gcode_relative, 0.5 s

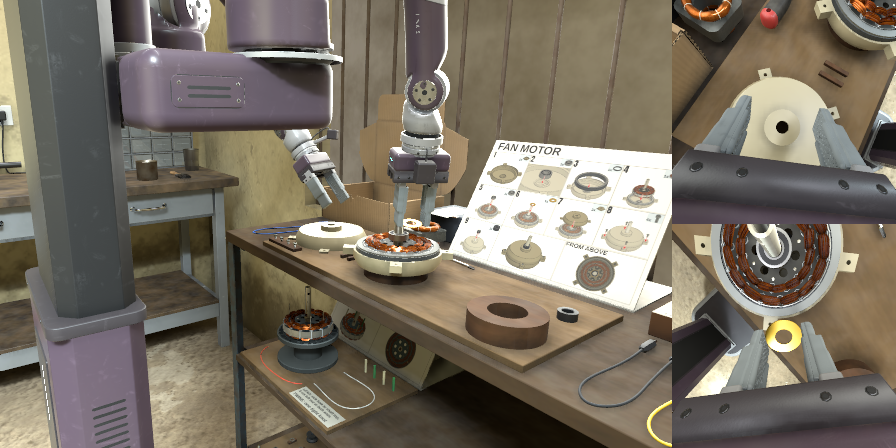R 377 -88 152, 7 15 -99, 89 -47 -1, 38. L 462 266 118, 23 -59 -77, -93 -36 0, 69. Base. Camera -242 -705 352, 57 78 -24, 81 -59 1

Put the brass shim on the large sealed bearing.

T1 G91 G1 X26.3 Y46.4 Z28.0 A3.2 B-2.6 C5.6 S28.3
T2 G91 G1 X0.0 Y0.3 Z-0.1
